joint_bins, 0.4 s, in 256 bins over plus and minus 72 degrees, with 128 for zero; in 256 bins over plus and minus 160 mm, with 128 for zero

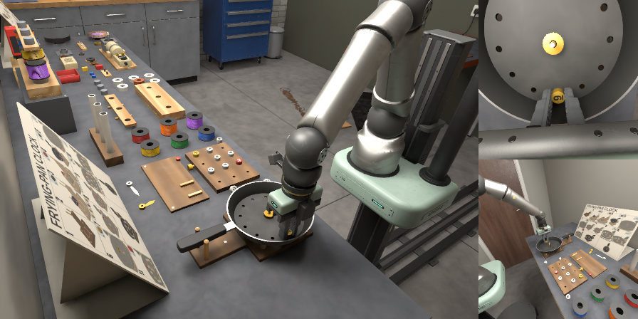R joints -17 25 -2 107 1 47 104, 511 125 48, 0 0 -100, -100 0 0, 17. Torso joints 452. Camera 915 482 600, -48 -67 -57, -84 54 6

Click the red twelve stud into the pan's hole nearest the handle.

128 128 128 128 128 128 128 75 128
